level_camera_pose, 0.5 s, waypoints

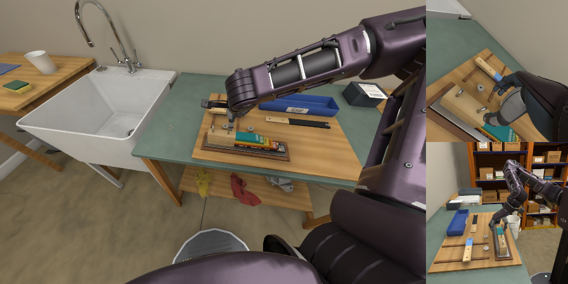R 62 332 351, 0 100 1, 16 -1 99, 45, tips 12 10 104, 20 68 105, 5 69 106, -8 34 55, -18 33 50. Base. Camera 1305, 0 78 62, 100 0 0
R515583338500600501516499599045t500500500i500500500m500500500r500500500l500500500 B500500500

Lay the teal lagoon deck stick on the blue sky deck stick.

R516595335500600500516500599045i500501500m500501500
